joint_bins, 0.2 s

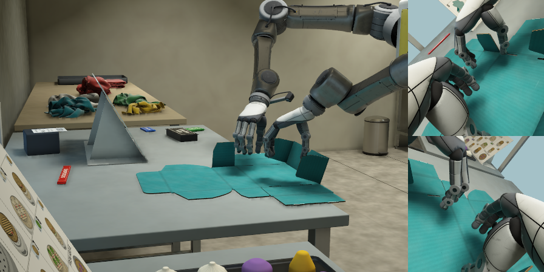R joints 88 47 -124 98 -15 -14 125, 642 -59 850, 7 14 -99, 73 67 14, 61, tips 12 12 134, 25 89 135, 6 90 135, -11 90 131. L joints 68 51 -95 119 25 -46 78, 583 55 857, 0 -8 -100, -83 55 -5, 72, tips 11 -7 134, 25 -95 136, 6 -95 135, -11 -96 131. Torso joints 723. Base. Camera 1225 1448 1182, -27 -95 -18, -96 27 0

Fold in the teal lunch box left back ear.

140 119 108 154 155 89 141 159 128 127 128 128 129 128 128 129 128 128 129 128 126 140 133 133 122 140 122 180 128 129 128 128 128 128 128 128 128 128 128 128 128 128 128 128
